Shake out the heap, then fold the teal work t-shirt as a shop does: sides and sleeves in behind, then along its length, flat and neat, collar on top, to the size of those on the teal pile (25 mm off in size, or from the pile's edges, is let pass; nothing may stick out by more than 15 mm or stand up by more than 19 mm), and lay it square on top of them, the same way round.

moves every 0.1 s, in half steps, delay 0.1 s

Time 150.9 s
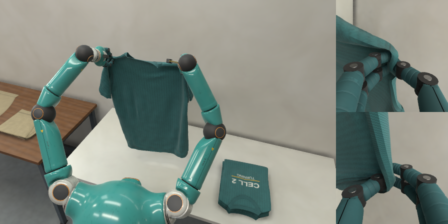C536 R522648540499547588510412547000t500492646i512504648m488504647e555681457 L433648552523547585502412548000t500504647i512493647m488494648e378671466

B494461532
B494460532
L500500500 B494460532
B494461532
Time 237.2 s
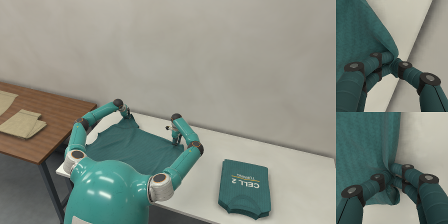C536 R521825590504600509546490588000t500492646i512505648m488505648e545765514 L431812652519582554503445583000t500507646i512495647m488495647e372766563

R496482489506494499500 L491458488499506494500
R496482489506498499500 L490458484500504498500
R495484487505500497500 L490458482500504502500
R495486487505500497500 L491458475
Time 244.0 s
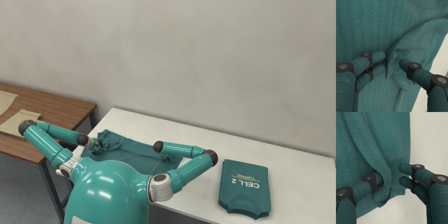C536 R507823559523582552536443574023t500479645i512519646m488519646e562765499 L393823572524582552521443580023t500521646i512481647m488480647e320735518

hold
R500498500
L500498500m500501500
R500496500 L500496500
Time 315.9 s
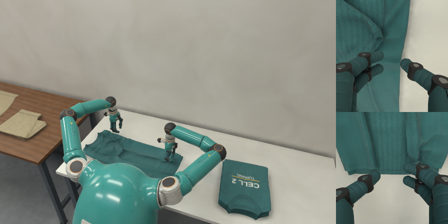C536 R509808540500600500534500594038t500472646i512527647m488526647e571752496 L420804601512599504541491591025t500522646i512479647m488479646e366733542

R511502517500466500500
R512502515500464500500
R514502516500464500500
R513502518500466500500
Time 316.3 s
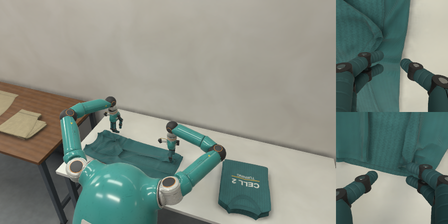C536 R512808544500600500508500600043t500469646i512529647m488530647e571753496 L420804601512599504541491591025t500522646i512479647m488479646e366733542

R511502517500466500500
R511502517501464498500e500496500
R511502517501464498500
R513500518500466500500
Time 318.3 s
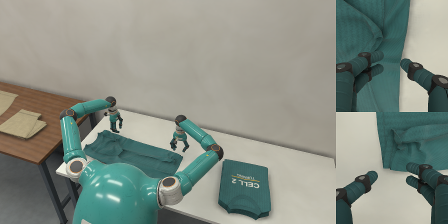C536 R525810561500600500408500539043t500469646i512529647m488530647e568755499 L420804601512599504541491591025t500522646i512479647m488479646e366733542

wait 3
L496498500
L491496500500496500500
L484494501499492497500
L478490500498490495500e483490489
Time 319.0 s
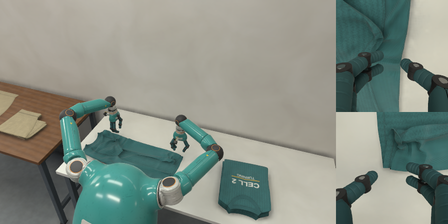C536 R525810562500600500408500539043t500469646i512529647m488530647e568755500 L419803601512599504540491591025t500522646i512479647m488479646e366733542

L471488499499488493500e477486484
L466488496497486492500e473488482
L460490495496484491500e467496481
L456484493495480488500e461494475
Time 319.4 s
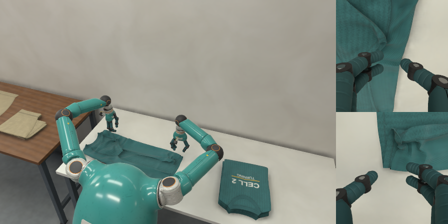C536 R525810561500600500408500539043t500469646i512529647m488530647e568756499 L413801601516599504531491595025t500522646i512479647m488479646e361731538

L451486490494478486500e458494472
L450488488494476481500e452496466
L449492485491472478500e449502464
L449494481489470474500e446508461
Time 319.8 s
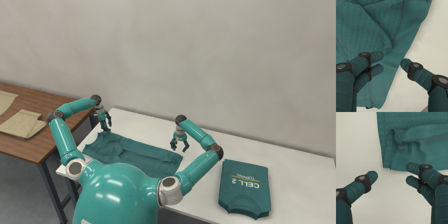C536 R525810561500600500408500539043t500469646i512529647m488530647e568755499 L403798599526596504515492599025t500522646i512479647m488479646e352730532

L453500478487470473500e448514462
L456504475485468468500e443524457
L463506472483466462500e442532455
L471514469481466459500e442542455
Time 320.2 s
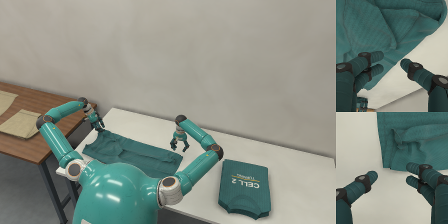C536 R525810562500600500408500539043t500469646i512529647m488530647e568755499 L394798594546589504490501600025t500522646i512479647m488479646e340733524

L480518469479468458500e448552457
L488522471479472458500e451560459
L496524473483482462500e460568468
L505524478491492469500e471570478
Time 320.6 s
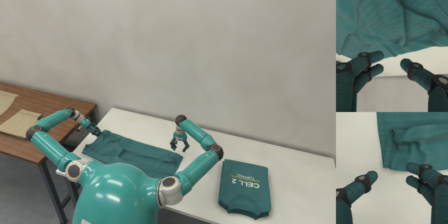C536 R525810561500600500408500539043t500469646i512529647m488530647e568755499 L389801588570571506470522593025t500522646i512479647m488479646e328744514

L510530480496502478500e481568485
L518532482501510485500e488572496
Re501498498 L529532483505516487500e497572505
L540534484506518489500e506572514
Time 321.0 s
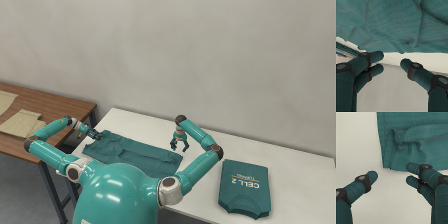C536 R525810561500600500408500539043t500469646i512529647m488530647e568755499 L392807583582558503475531592025t500522646i512479647m488479646e323760511

L553534485507522490500e514576521
L567532483508524488500e520572526
L580530480508528488500e531572536
L592524480508532488500e541568543
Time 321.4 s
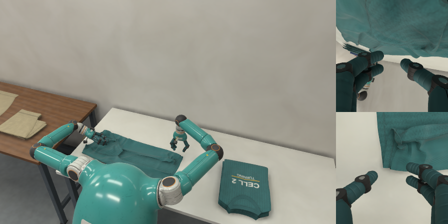C536 R525810562500600500408500539043t500469646i512529647m488530647e568755499 L404814579586550492493528596025t500522646i512479647m488479646e326776515

L602518476510534489500e549562548
L610514471511536492500e557556552
L613506468514538494500
L619500462517540493500
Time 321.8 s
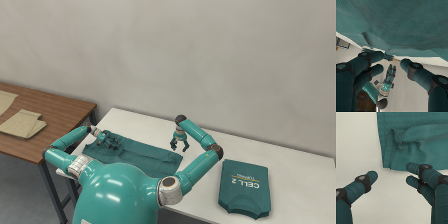C536 R525810562500600500408500539043t500469646i512529647m488530647e568755499 L426818573585545473519520596025t500522646i512479647m488479646e336789525

L620492459519542494500
L619488453520544497500
L615484447521544498500
L609482441523544499500e594496558
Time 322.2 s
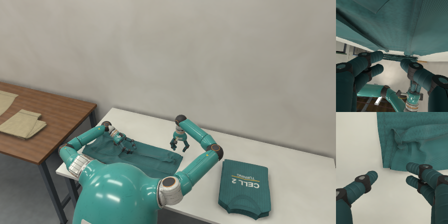C536 R525810562500600500408500539043t500469646i512529647m488530647e568755499 L451817564575546453550506586025t500522646i512479647m488479646e354797539

L604480439527544500500e595482556
L596478437529544501500e598476550
L588478435530544502500e599470544
L579480435532544503500e598462537
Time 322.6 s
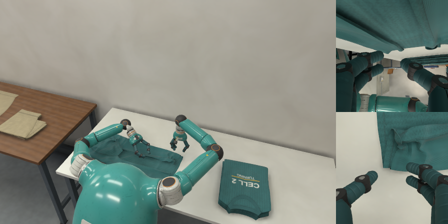C536 R525810562500600500408500539043t500469646i512529647m488530647e568755500 L474813550557556440576491564025t500522646i512479647m488479646e376794551

L571482437534542504500e597458530
L561484439536540505500e592454523
L553486442535538507500e588448516
L545488447535536507500e584446512
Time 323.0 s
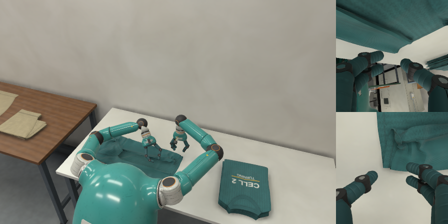C536 R525810562500600500408500539043t500469646i512529647m488530647e568755499 L489809536535573442593481533025t500522646i512479647m488479646e397785558

L541490451533534506500e579446505
L534492457533530506500e572446499
L528490463534528504500e568444495
L524496467533528506500e563450492
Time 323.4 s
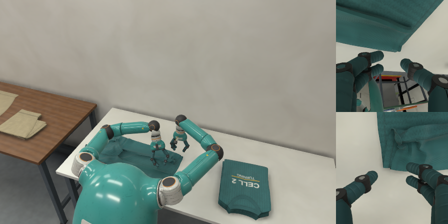C536 R525810562500600500408500539043t500469646i512529647m488530647e568755499 L497808526518588456598481503025t500522646i512479647m488479646e414773559

L521496473530526507500e558452487
L519496476529522506500e553454485
L515496481527520505500e547456484
L511498483525518504500e540462484
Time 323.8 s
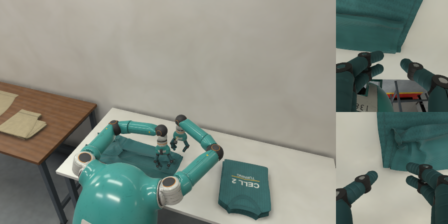C536 R525810562500600500408500539043t500469646i512529647m488530647e568755499 L502807520507597475597488480025t500522646i512479647m488479646e427763556

L509496487523516503500e535466484
L507498490521512504500e530472486
L506498492516510504500e524476488
L505498494512510502500e519480490
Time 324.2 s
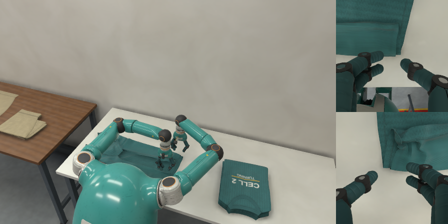C536 R525810562500600500408500539043t500469646i512529647m488530647e568755499 L504806517502600492594495467025t500522646i512479647m488479646e435755553

L505496496511508501500
L504498497506504501500
L501500498504502502500
hold
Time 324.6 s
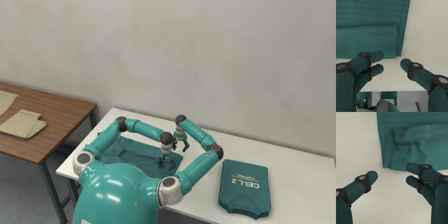C536 R525810561500600500408500539043t500469646i512529647m488530647e568755499 L505806517500600499592499462025t500522646i512479647m488479646e438752551

hold
R500506500t500499500i500502500m500501500 L503510499t500505500i500495500m500495500
R501514498 L507520499t500507500i500493500m500493500
R503524499 L510530498498498499500
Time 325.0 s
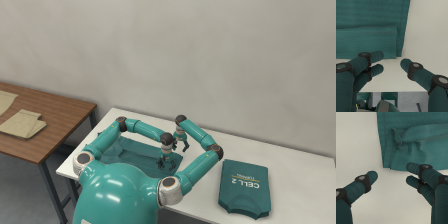C536 R525810562500600500408500539044t500469646i512530647m488530647e568756499 L505807516500600500592500461027t500523646i512479647m488479646e439752551

R503530499500502500500 L513538497i500496500m500496500
R503534499500504500500 L512542499500498500500
R503534499 L510542498t500501500
R501536498500502500500 L507542499500498500500
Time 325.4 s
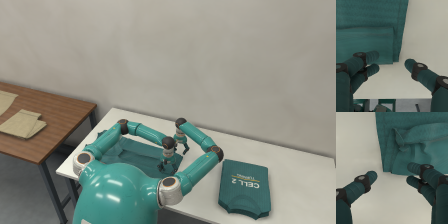C536 R525816561500600500408500540045t500468646i512531647m488530647e569759499 L507814516500600500593500462039t500528646i512472647m488472647e441757550

R500536500 L505544498
R500538500500502500500 L504542500
R500538500 L503542499
R499530502 L503534499
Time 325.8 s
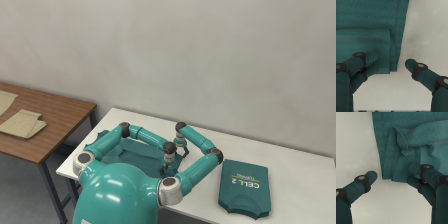C536 R526824561500600500409500541045t500468646i512531647m488530647e569763499 L508824516500600500593500463040t500529646i512472647m488472647e442762549

R500522500 L500524500
R500512500 L500512500
hold
Rm500501500
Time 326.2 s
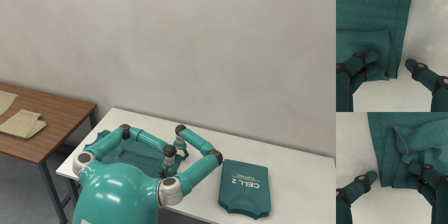C536 R525829561500600500409500541045t500468646i512531647m488530647e569765499 L509829516500600500593500463040t500529646i512472646m488472646e442765549

hold
Rt500505500i500496500m500496500 Lt500496500i500504500m500503501
Ri500495500m500495500 Lt500495500i500505500m500504500
R500504500t500506500i500495500m500495500 L499506502t500495500m500504500
R499504502t500506500i500495500m500495500 L497506501t500495500i500505500m500504500
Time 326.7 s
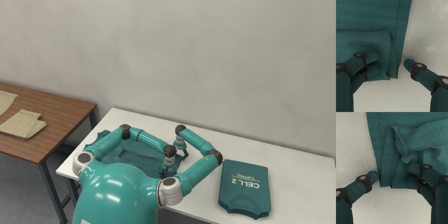C536 R525829561500600500409500541039t500472646i512529647m488528647e569765499 L508829516499600500593501463035t500526646i512474646m488474646e442765549

Rt500506500i500495500m500495500 L497506501t500495500m500504501
R500502500t500506500i500495500m500495500 Lt500495500i500504501
R500502500t500506500i500495500m500495500 L499506502t500495500i500504501m500504501
R499504502t500506500i500495500m500495500 L499506502t500495500i500504500m500504500
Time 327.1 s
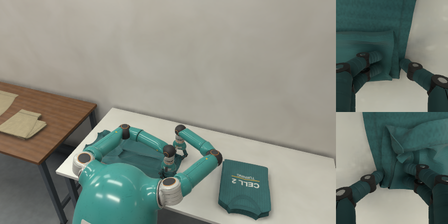C536 R525829561500600500409500541027t500479646i512524647m488523646e568765499 L508829516499600500593501463025t500520646i512478646m488478646e442765549

R499504502t500506500i500495500m500495500 L497506501t500495500i500505500m500505500
R499502502t500506500i500495500m500495500 Lt500495500i500505500m500505500
R499502502t500506500i500495500m500495500 L499506502t500495500i500505500
R497504501t500506500i500495500m500495500 L499506502t500495500i500504501m500504501
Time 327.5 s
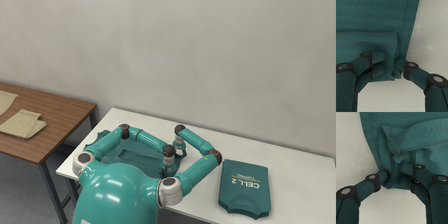C536 R524829562500600500409500541015t500486646i512519647m488517646e568765500 L507829516499600500593501463015t500515646i512483646m488482646e441765550

Rt500506499i500495500m500495500 L497506501t500494499i500504500m500504500
R499504502t500506499i500495500m500495500 L497506501t500494499i500505500m500504500
R499504502t500506500i500495500m500495500 Lt500495500i500505500m500505500
Rt500505500i500495500m500495500 L499506502t500496500i500505500
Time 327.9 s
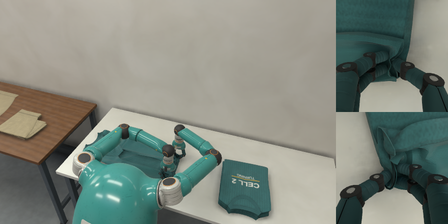C536 R524829562500600500409500541005t500491646i512514647m488513647e567766500 L507829516500600500593500463005t500508645i512487646m488486646e441765550

R500504500t500506500i500494500m500494500 L497506501t500496500i500504500m500504500
R497504501t500502499i500494500 L497506501t500495499i500505500m500504500
Ri500493499m500498499 L497506501i500505500m500504500
R497506501i500492499 L497506501t500499499i500505500m500504500
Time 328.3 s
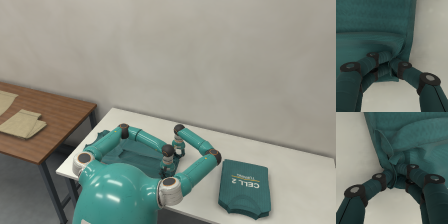C536 R523829562500600500409500541001t500493647i512512648m488511648e567765501 L506829517500600500593500463000t500506646i512491647m488490646e440765550

Ri500492499 Li500500499m500505500
Rt500507497i500495498m500495498 L499508502m500505500
Rt500513494i500492495m500490496 L499508502i500499500m500506500
Rt500518491i500488494m500486495 Lt500493497i500505499m500504498
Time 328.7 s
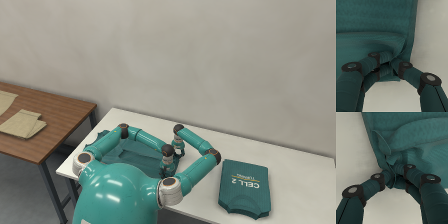C536 R522829562500600500409500541001t500491647i512508648m488510647e567766501 L506829517500600500593500463000t500507646i512492646m488492647e440765550

Rt500519491i500487494m500486494 Lt500488494i500509497m500507496
Lt500483491i500512495m500510494
L500506500
Lm500510496
hold
L500504500t500488494i500508497m500507497
L500502500t500502498i500496499m500496499
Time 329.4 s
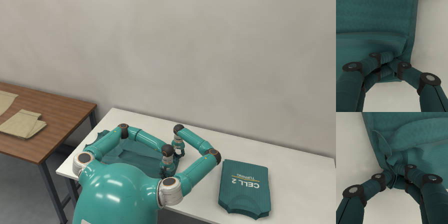C536 R523829562500600500409500541000t500493646i512509647m488510647e567766501 L506829517500600500593500463000t500505645i512494646m488494645e440765551

L501498498501500503500t500519500i500482501m500482501
L502494496t500525501i500477501m500477501
L504490497501500503500t500522501i500477501m500477501
L504488497503500504500i500485500m500484500
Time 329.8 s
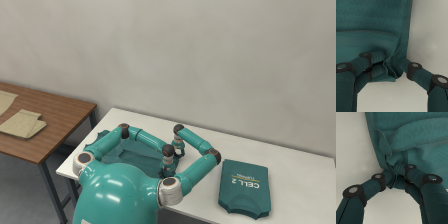C536 R523829562500600500409500541000t500493646i512509647m488510647e567766501 L506828516499600500593501463030t500524645i512477646m488477646e440764550

L504490497503500504500i500495500m500495500
L504494497500500504500
L505496496500500504500i500502500m500503500
L505496494503500504500
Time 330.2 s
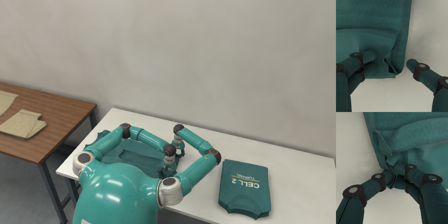C536 R523829562500600500409500541000t500493646i512509647m488510647e567766501 L507826516495600501593505463046t500531645i512469646m488468646e443763549

L505496494503500504500
L505496494500500504500
L504498493500500504500
L504498493503500504500
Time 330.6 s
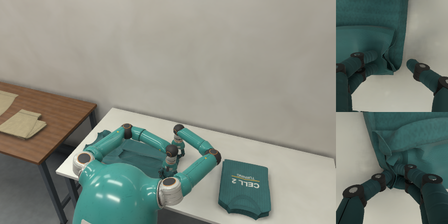C536 R523829562500600500409500541000t500493646i512509647m488510647e567766501 L508825514493600502593508463044t500531645i512470646m488470646e446762547

L504500493503500504500
L502502492
L499506493501500503500
L500510496501500503500
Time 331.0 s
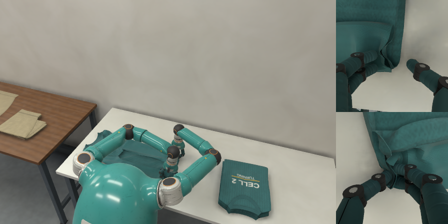C536 R523829562500600500409500541000t500493646i512509647m488510647e567766501 L508825513490599504593510464044t500531645i512470646m488470646e448761545

L501512498
L500512500
L500512500
L500510500
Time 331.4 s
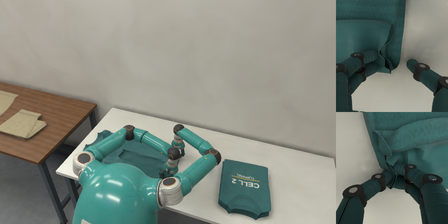C536 R523829562500600500409500541000t500493646i512509647m488510647e567766501 L508828512489599504592511464044t500531645i512470646m488470646e449762544

L500506500
hold
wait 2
L500502500501500503500t500496500i500505500m500504500
L500504500
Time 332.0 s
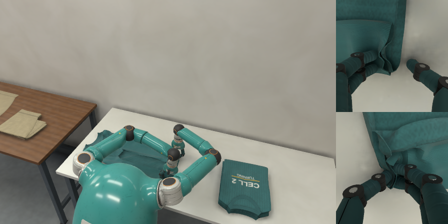C536 R523829562500600500409500541000t500493646i512509647m488510647e567766501 L508829512489599504592511464044t500531645i512470646m488470646e449763544

L499506502501500503500t500496500m500504500
Lt500496500i500504500m500504500
L496506503501500503500t500496500i500504500m500504500
L496508503503500504500i500504500m500504500
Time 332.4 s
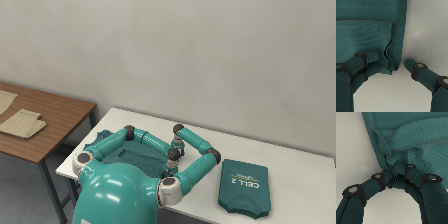C536 R523829562500600500409500541000t500493646i512509647m488510647e567766501 L509829512488599504592512464036t500528645i512475646m488474646e449763544

L495508502502500505500t500496500i500504500m500504500
L494508503i500504500m500504500
L493508505i500504500m500504500
L493508505502500505500t500497501i500504500m500504500
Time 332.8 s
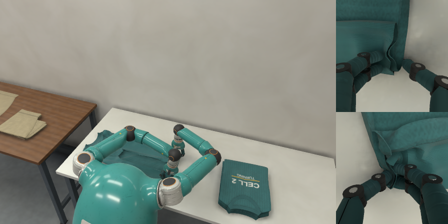C536 R523829562500600500409500541000t500493646i512509647m488510647e567766501 L508829512487599505592514464028t500524645i512479646m488479646e450763544

Lt500497501i500505500m500504500
L494508503t500497501m500504500
L493508505502500505500t500496500i500505500m500504500
Lt500496500i500505500m500504500
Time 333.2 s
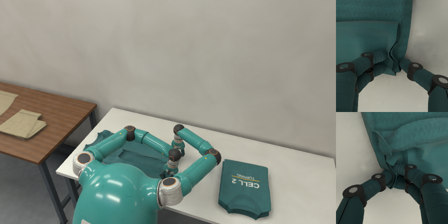C536 R523829562500600500409500541000t500493646i512509647m488510647e567766501 L507829513486599506592515464020t500520645i512484646m488483646e450763544

L494508503i500505500m500504500
L494508503503500504500t500497501i500505500m500504500
L494508503t500497501i500505500m500505500
L495508502500500504500t500497501i500505500
